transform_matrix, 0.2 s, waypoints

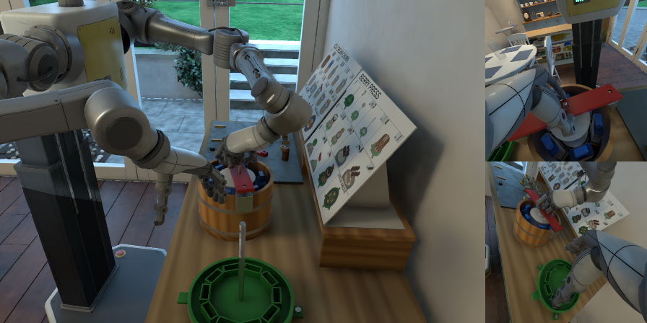R 462 -409 1056, 0 0 -100, 68 73 0, 104, tips 9 -10 133, 25 112 135, 6 113 135, -11 113 131. L 510 -116 987, -14 38 -91, 94 34 -1, 23, tips 15 -23 123, 17 -75 124, 7 -49 68, -11 -47 60. Base. Camera 637 -931 1463, -11 86 -50, 99 14 2
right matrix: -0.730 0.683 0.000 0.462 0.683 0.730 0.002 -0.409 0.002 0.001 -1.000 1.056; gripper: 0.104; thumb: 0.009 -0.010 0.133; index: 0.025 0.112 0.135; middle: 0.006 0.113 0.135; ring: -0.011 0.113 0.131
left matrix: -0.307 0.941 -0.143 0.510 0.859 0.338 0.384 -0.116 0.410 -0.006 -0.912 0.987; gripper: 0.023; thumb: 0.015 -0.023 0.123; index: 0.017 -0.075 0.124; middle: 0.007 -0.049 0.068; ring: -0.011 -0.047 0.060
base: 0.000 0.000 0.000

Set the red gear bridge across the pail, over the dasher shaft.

right matrix: -0.730 0.684 0.002 0.461 0.684 0.729 0.005 -0.409 0.002 0.005 -1.000 1.056; middle: 0.007 0.113 0.135
left matrix: -0.312 0.940 -0.138 0.509 0.859 0.341 0.382 -0.117 0.406 0.001 -0.914 0.978; gripper: 0.007; thumb: 0.020 -0.044 0.116; index: 0.021 -0.055 0.116; ring: -0.011 -0.046 0.061
base: 0.000 -0.001 0.000
